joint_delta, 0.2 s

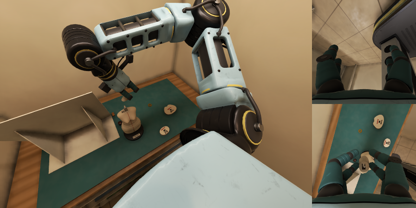R joints 127 41 -107 119 -77 104 67, 403 -200 1182, 13 -39 -91, -99 -10 -10, 22, tips 19 -19 131, 19 19 131, -19 19 131, -19 -19 131. L joints -7 20 -82 23 -85 21 -60, -79 289 505, -42 -12 -90, 62 -76 -19, 112, tips 19 66 131, 19 -66 131, -19 -66 131, -19 66 131. Torso joints 783. Base. Head -46 50. Camera 105 -55 1479, 44 -46 -77, -72 -70 0

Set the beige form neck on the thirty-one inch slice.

R487449470465537487632501t500500500i500500500m500493498r500508499 L500499500499500500500500 B500500500
